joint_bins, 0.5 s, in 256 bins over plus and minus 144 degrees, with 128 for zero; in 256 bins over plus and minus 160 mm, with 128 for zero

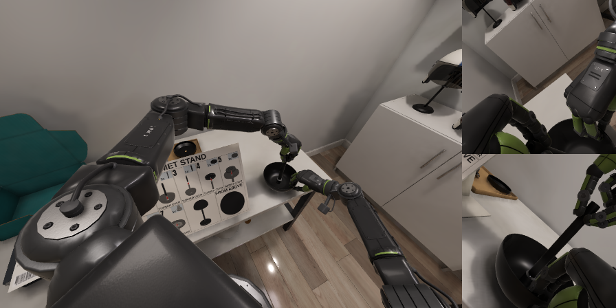R joints 47 4 -49 45 92 -47 -72, 571 68 50, 10 35 -93, 25 90 36, 0, tips 14 38 124, 23 50 124, 6 52 126, -10 43 56, -22 41 51. L joints 81 40 -94 88 68 -45 26, 581 139 174, 0 0 -100, -86 51 0, 5, tips 17 -36 124, 23 -53 124, 6 -59 125, -10 -43 56, -22 -42 51. Torso joints 467. Base. Head 37 46. Camera 88 49 676, 55 41 -73, 60 -80 0

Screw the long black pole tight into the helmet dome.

128 128 128 129 128 128 129 1 128 128 128 128 128 128 128 128 128 128 128 128 128 128 128 123 123 140 110 158 115 66 0 127 131 128 128 128 128 128 127 129 128 128 128 128 128 128 126 128 128 128 128 128
